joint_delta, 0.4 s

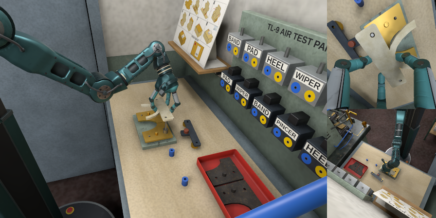R joints -43 38 77 -41 -105 -112, 484 288 128, -3 -1 -100, -77 63 2, 56, tips 0 -33 150, 38 22 152, -28 16 150. Torso joints 749. Base. Camera 519 -482 655, -5 82 -57, 100 7 1

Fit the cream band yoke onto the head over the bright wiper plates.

R500491473506527524485t500505499i480489495m510494497 B500500500
